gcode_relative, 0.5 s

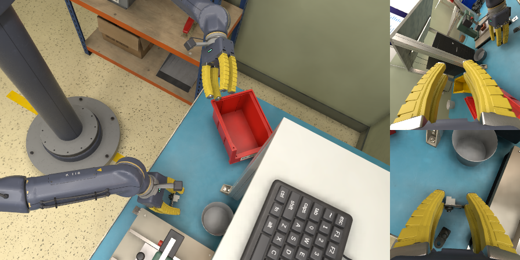R 766 -243 19, 55 14 -83, 24 -97 -1, 46. L 771 29 279, 45 -88 -15, -53 -12 -84, 36. Camera 832 -434 1012, -10 41 -91, 91 40 8

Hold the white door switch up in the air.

T1 G91 G1 X4.6 Y4.9 Z12.1 A0.0 B0.0 C0.0 S40.4
T2 G91 G1 X-0.1 Y0.2 Z-2.9 A0.0 B0.0 C0.0 S35.3
